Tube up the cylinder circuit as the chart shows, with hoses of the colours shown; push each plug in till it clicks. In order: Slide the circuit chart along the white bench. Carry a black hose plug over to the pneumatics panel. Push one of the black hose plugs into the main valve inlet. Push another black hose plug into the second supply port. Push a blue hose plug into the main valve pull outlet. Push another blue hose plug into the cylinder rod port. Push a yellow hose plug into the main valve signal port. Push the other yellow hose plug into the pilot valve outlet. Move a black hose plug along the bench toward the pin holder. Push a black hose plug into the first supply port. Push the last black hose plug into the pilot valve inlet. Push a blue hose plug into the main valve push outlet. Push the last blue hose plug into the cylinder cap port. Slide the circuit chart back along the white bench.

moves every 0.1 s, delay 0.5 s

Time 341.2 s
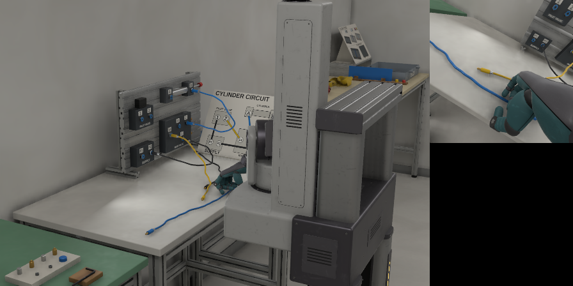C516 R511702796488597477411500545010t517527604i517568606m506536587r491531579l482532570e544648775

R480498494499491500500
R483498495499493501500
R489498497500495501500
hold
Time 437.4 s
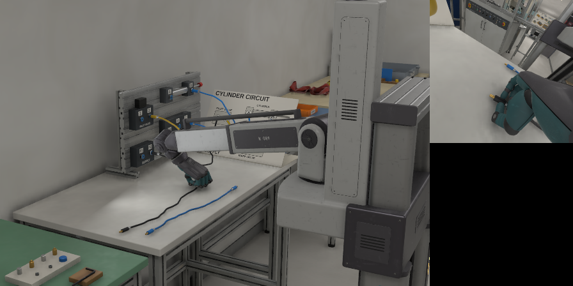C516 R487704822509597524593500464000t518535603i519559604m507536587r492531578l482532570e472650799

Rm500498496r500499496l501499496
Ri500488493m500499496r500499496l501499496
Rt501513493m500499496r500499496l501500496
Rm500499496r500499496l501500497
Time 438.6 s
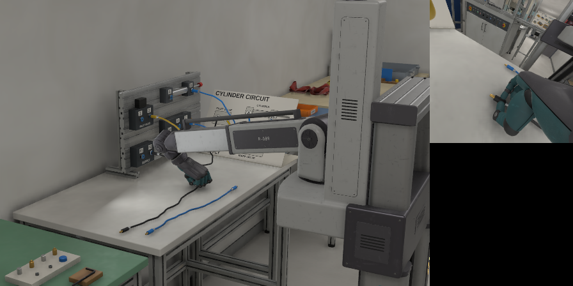C516 R487703822510595528594500465000t518537604i519556603m507532574r492528568l483530558e472651798

R487485506503482497500t501509494i501490494
R486486507501481498500t501511492i502488492
R487488507501481498500t501513491i503487491
R487490506501482498500t501514490i503485490
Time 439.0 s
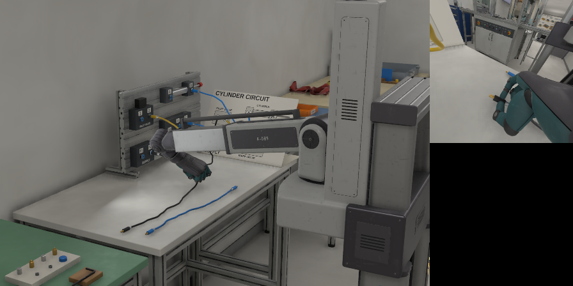C516 R485696823512590543597499475000t518537604i520557604m507532571r492528565l483531556e470648790

R487493506501482498500t502516489i503484489
R487495507502481498500
R487496507503481499500i503485489
R487498507503482499500t502516488
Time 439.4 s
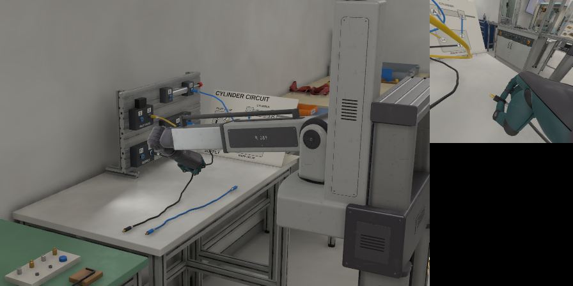C516 R479689826503588548600496502000t518537604i520557604m507533570r492529564l483531556e469644783

R487500507503482499500
R488502507503482500500
R488503507503482500500
R488503507503481500500
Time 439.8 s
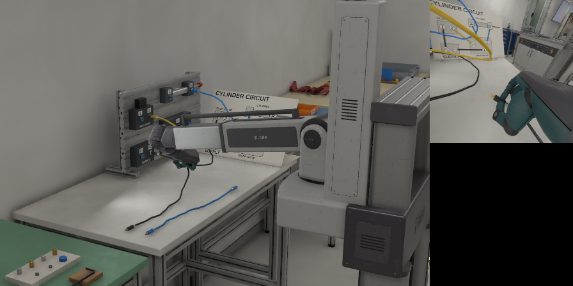C516 R473686829492587549595492530000t518537604i519556603m507533570r492529564l483531556e471642779

R488504508503481500500
R488504508502482499500
R487503508500482497500
R487501508498483495500
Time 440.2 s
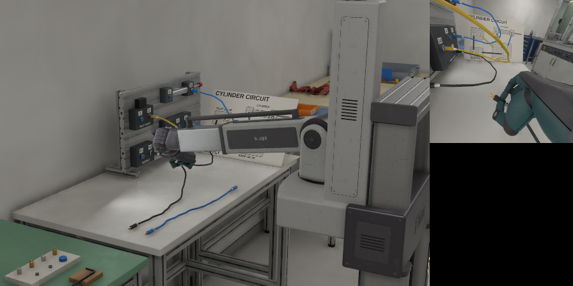C516 R467686832479585548583489554000t519537604i520557603m507533570r492529564l483531556e474643775

R487499508497484493500
R489497507496487491500
R490495506496490490500
R491494505496492490500t500512491i502489493r500500498
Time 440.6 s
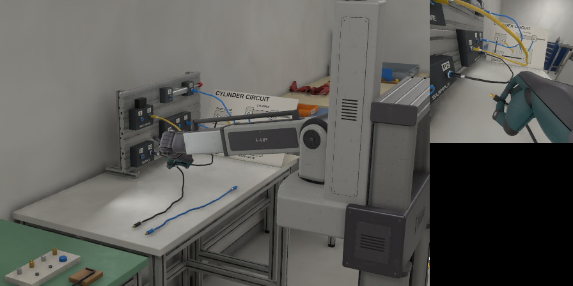C516 R461688835468584543565486575000t519537604i520557603m507533570r492529564l483531556e480645775

R493495504496493491500t500508494i501493496l501500500
R494495504497495492500t500507495i501494497
R495495503498496492500
R495496502498497493500i502492496l500500501
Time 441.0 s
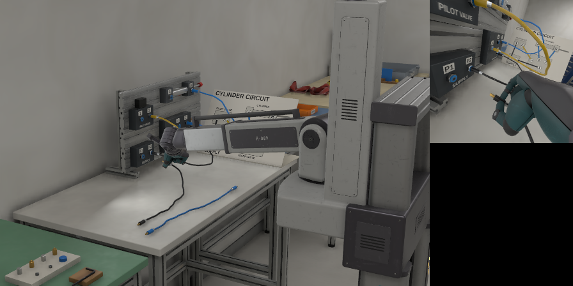C516 R456687837471590532545483588000t519537604i520557603m507533570r492529564l483531556e480643779

R497497501498498496500
R499499501
hold
hold
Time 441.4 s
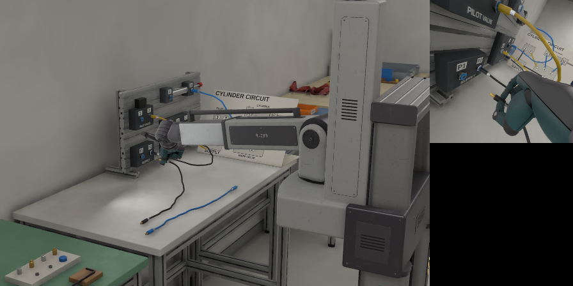C516 R453685839481595525534483592000t519537604i519558604m507533570r493529564l483531556e476639783

hold
hold
hold
hold
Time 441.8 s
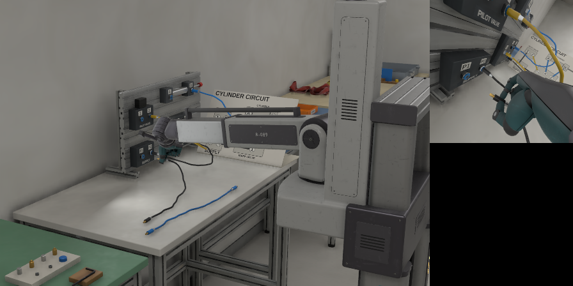C516 R452684839485596522531483594000t519537604i520558605m507533570r493529563l483531556e473637785

hold
R499500500500500499500
hold
hold
hold
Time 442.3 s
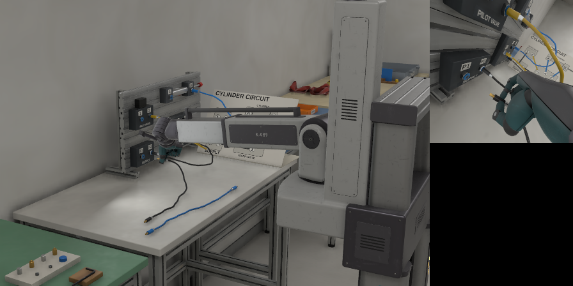C516 R452684839485596523531483594000t519537604i521558605m507533570r493529563l483531556e473637785

hold
hold
hold
hold
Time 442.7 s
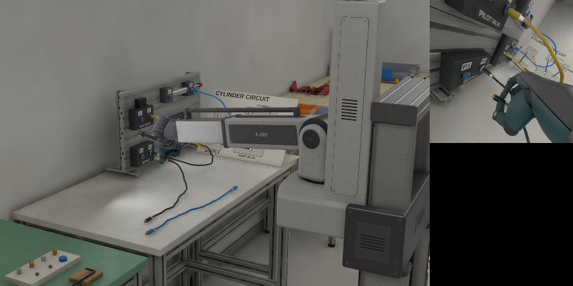C516 R452684839486596523531483594000t519537604i521558605m507533570r493529563l483531556e473637785

hold
hold
hold
hold
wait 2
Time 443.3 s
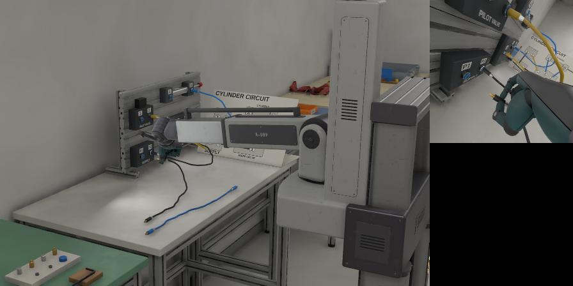C516 R452684839486596523531483594000t519537604i521558605m507533570r493529563l483531556e473637785

hold
hold
hold
hold
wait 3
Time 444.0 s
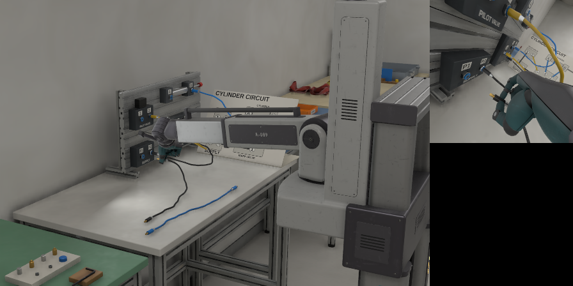C516 R452684839486596523531483594000t519537604i521558605m507533570r493529563l483531556e473637785

hold
hold
hold
hold
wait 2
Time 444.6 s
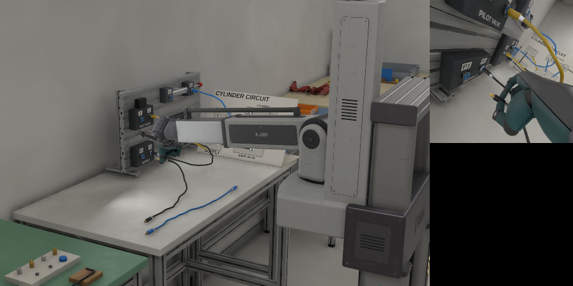C516 R452684839486596523531483594000t519537604i521558605m507533570r493529563l483531556e473637785

hold
hold
hold
hold
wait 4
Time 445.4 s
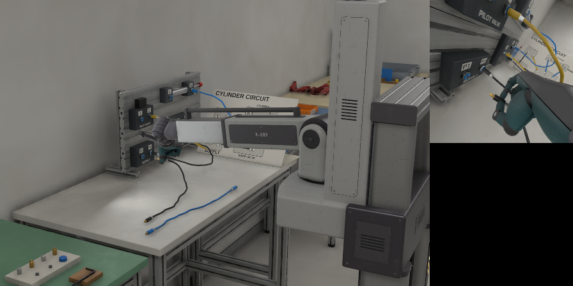C516 R452684839486596523531483594000t519537604i521558605m507533570r493529563l483531556e473637785

hold
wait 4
R489500506500503500500
R479500511499505499500
R476500511499505498500
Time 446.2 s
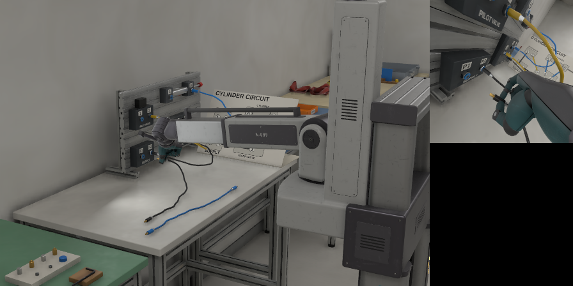C516 R452684839486596523531483594000t519537604i521558605m507533570r493529563l483531556e473637785

R479499510500504499500t501508495i501490493
R483499508500503499500t501510494i501488492
R487500506t501512492i500487490
R493500503t501514490i499486490
Rt501513491i501488492
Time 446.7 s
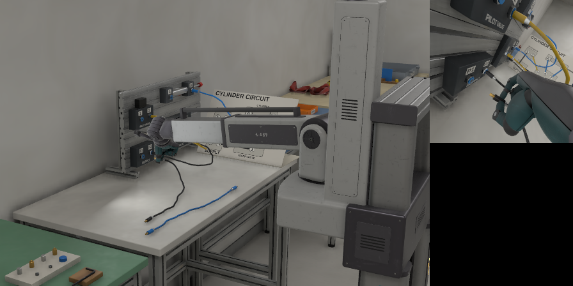C516 R448684841487597523534483592000t519537604i521558605m507533570r493529563l483531556e467637787

Rt501508494i501493496l501500500
Rt501507495i501495498
Rl501500501
Ri500494497r499500499
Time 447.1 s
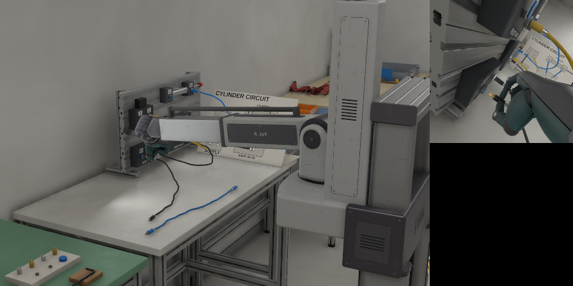C516 R440684845490597523538483591000t519537604i521556603m507533570r493529563l483531556e457637791

hold
hold
hold
hold
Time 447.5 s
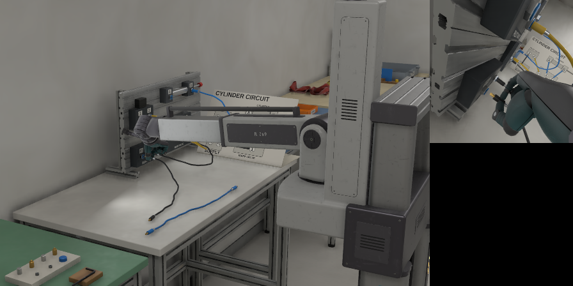C516 R440684845490597523538482591000t519537604i520556603m507533570r493529563l483531556e457637791

hold
R498499501500499500500
R497499500500498500500
R497500500500498500500
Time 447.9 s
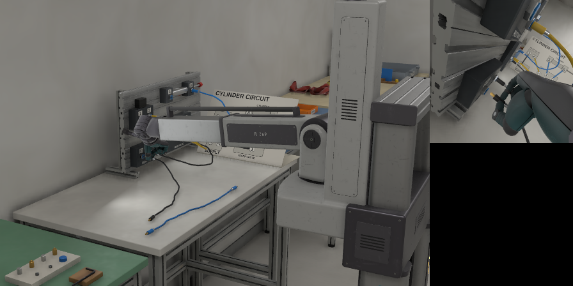C516 R440684845490597523538482591000t520537604i519557604m507533570r492529563l483531556e457637791

R497500500
hold
Rt499508494l500500501
hold
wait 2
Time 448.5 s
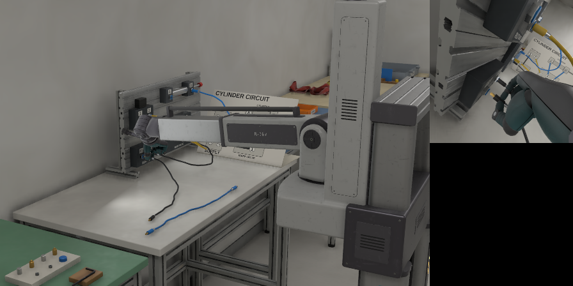C516 R439684845489597523536482592000t520537604i519557604m507533570r492529563l483531556e457637791

hold
hold
hold
hold
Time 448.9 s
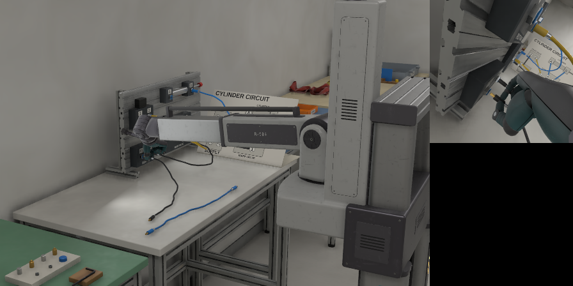C516 R438684845489597523536482592000t519537604i519557604m507533570r492528563l483531556e456637791

hold
hold
hold
hold
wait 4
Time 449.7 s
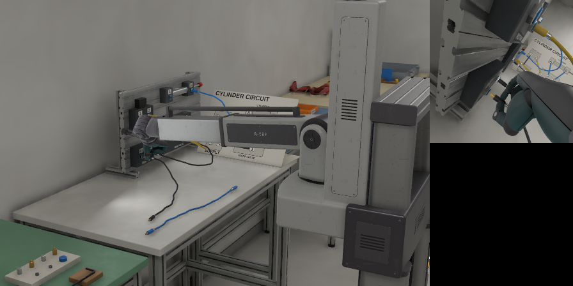C516 R438684845489597523536482592000t519537604i519557604m507533570r492528563l482531556e456637791

hold
hold
hold
hold
hold
hold
hold
hold
Rt500508493i501495498l501500501
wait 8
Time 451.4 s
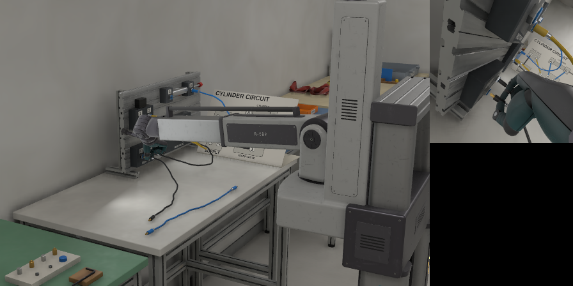C516 R438684845489597523536482592000t519537604i519557604m507533570r492528563l483531556e456637791

hold
hold
hold
hold
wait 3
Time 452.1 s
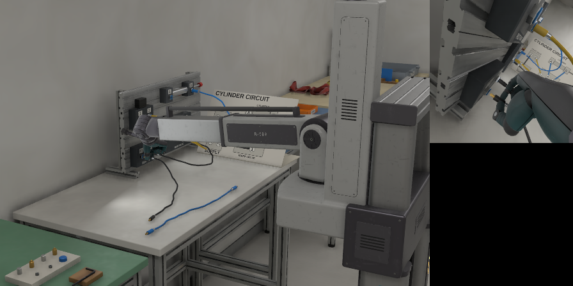C516 R438684845489597523536482592000t519537604i519557604m507533570r492528563l483531556e456637791

hold
hold
hold
hold
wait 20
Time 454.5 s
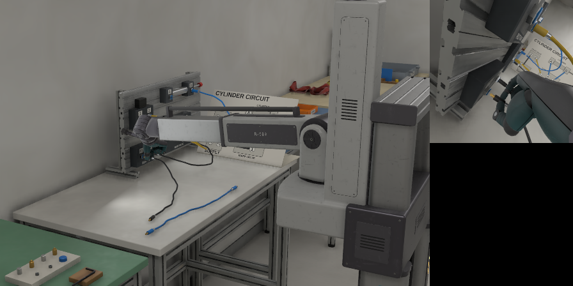C516 R438684845489597523536482592000t519537604i519557604m507533570r492528563l483531556e456637791

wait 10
Rt499508493i501493496
hold
hold
R499499501
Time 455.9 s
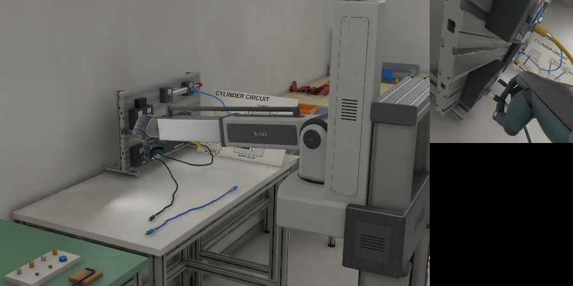C516 R438684845489597523536482592000t519537604i519557604m507533570r492528563l483531556e456637791

hold
R499499501
hold
hold
hold
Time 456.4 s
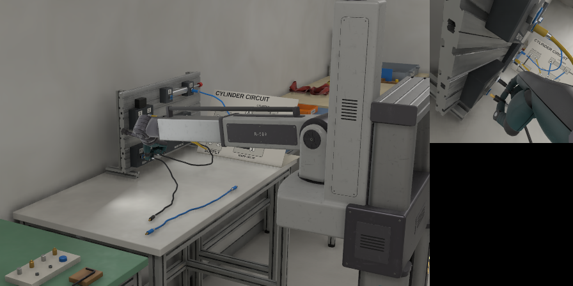C516 R438684845489597523536482592000t518538604i519557604m507533570r492528563l483531556e456637791

hold
hold
hold
hold
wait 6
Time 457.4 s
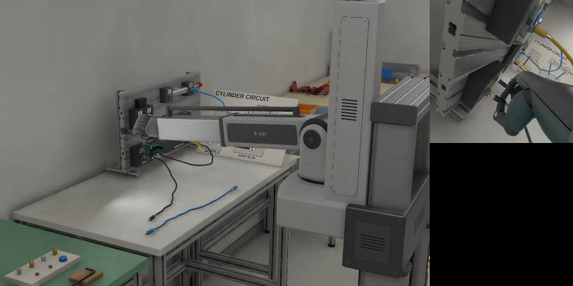C516 R438683845489597523536482592000t518538604i519557604m507533570r492528563l483531556e456637792

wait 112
R500501501
R501501502
hold
R500500501
R498500501
hold
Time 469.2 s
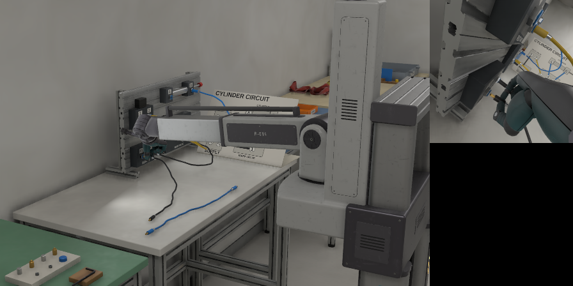C516 R438683845489597523536482592000t518538604i519557604m507533570r492528563l483531556e456637792

R498500501
hold
R498500501
hold
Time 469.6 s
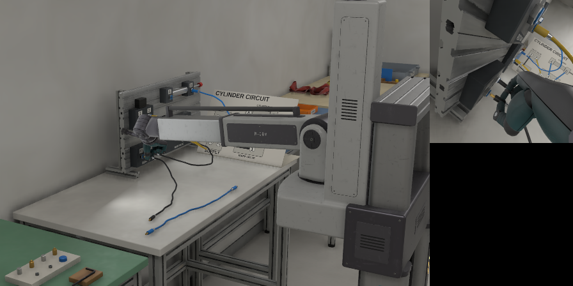C516 R438683846489597523536482592000t518538604i519557604m507533570r492528563l483531556e456637792

R499500501
R499500501
hold
Rt501509492i501492496
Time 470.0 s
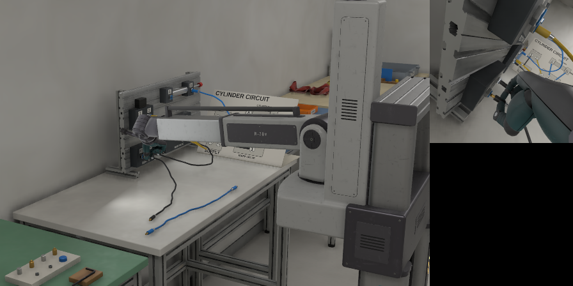C516 R438684846489597523536482592000t518538604i519557604m507533570r492528563l483531556e455637792

Rt502511491i502490495
Rt502513490i503489494
Rt502515488i503486492
R499500500500502501500t502517486i503485490
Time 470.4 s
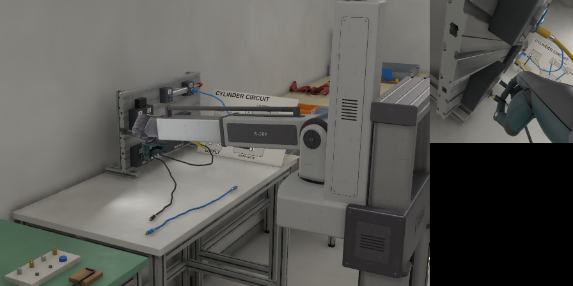C516 R437683846489597523536482592000t517538604i519558604m507533570r492528563l483531556e455637793

R498500499500505501500
R497500499500506501500i503486491
R497501500501505501500
R497501500501504501500
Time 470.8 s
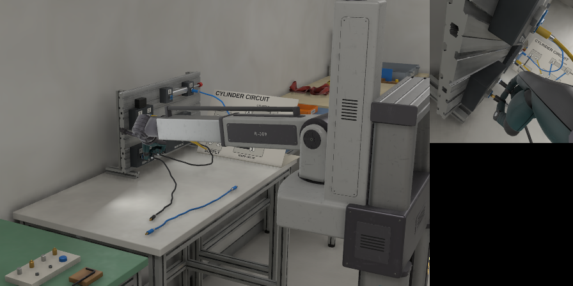C516 R437683846489597523536482592000t518538604i519557604m507533570r492528563l483531556e455637793

R497500501500503501500
R496500502
hold
R497501502
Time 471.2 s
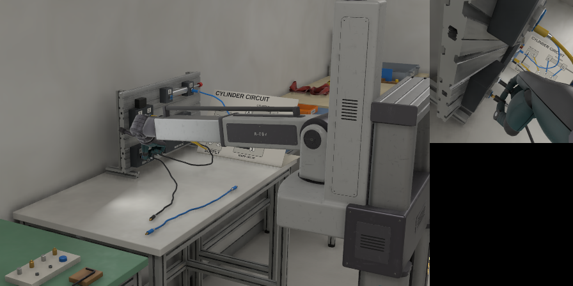C516 R437683846489597524542483589000t518538604i519557604m507533570r492528563l483531556e453637792

hold
hold
hold
hold
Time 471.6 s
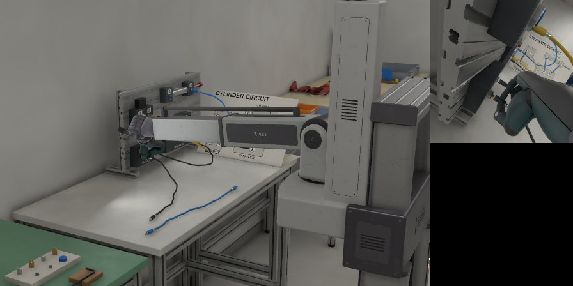C516 R436683846489596525546483587000t517538604i519557604m507533570r492528563l483531556e452637792

hold
R497500503t503520481i504483488
R496499503t503521480i504482487
R495500503
R495500504t504521480
R494501504
R493501504
